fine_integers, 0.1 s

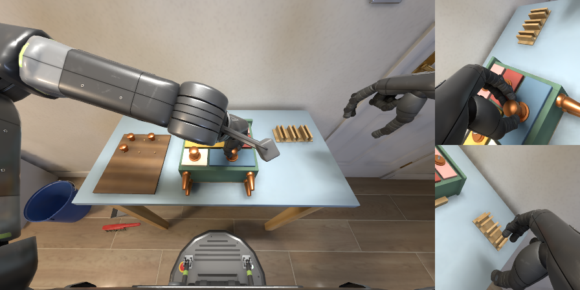R 381 -344 230, 0 0 -100, 94 33 0, 55, tips 15 12 125, 24 81 125, 6 82 125, -10 40 66, -22 39 59. L 367 -44 139, 1 0 -100, -84 54 -1, 19, tips 15 -28 124, 24 -62 125, 6 -63 125, -10 -43 56, -22 -42 51. Base. Head 0 46. Camera 132 -1 469, 60 0 -80, 0 -100 0
38051,-34421,23026,-18162,-25627,38,5452,1470,1174,12455,2380,8102,12529,613,8151,12544,-1000,3988,6608,-2162,3873,5941,36669,-4440,13881,-14963,27549,-80,1935,1492,-2804,12417,2442,-6227,12503,594,-6252,12518,-1025,-4271,5633,-2160,-4155,5097,0,0,0,10,8004

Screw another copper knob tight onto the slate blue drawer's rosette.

38058,-34448,22965,-18159,-25620,58,5469,1478,1100,12453,2378,8085,12530,609,8157,12540,-1005,3981,6608,-2117,3923,5907,36717,-4541,13795,-9055,30071,-207,434,1704,-4809,11807,2250,-5231,12166,579,-5410,12207,-1063,-4227,5582,-2116,-4152,5095,-2,6,1,13,8004
